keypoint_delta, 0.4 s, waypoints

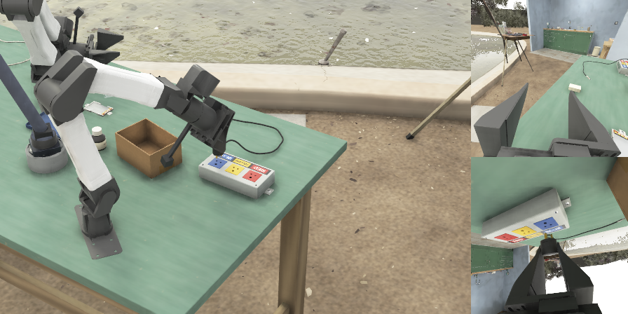R -48 1082 1561, 53 71 47, -67 1 74, 26. L -344 1047 2029, 99 13 -2, -4 16 -99, 75. Camera 1166, 0 58 81, 100 0 0

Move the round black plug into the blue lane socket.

R500502500497500505504500498 L500500500
